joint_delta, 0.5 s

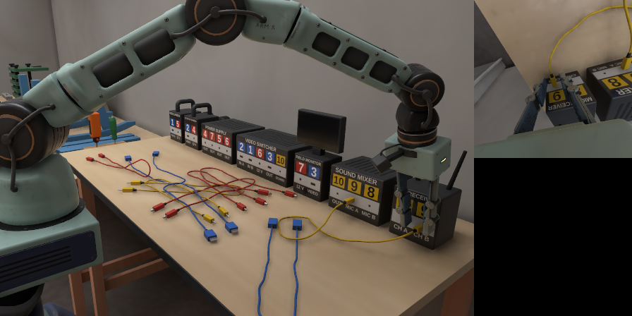R joints 35 55 0 59 12 53 -40, 639 -370 70, 28 0 -96, 1 100 1, 34. Torso joints 316. Base. Camera -68 -695 415, 58 75 -30, 79 -61 0

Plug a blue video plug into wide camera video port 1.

R526420506603504481472500 B500500500
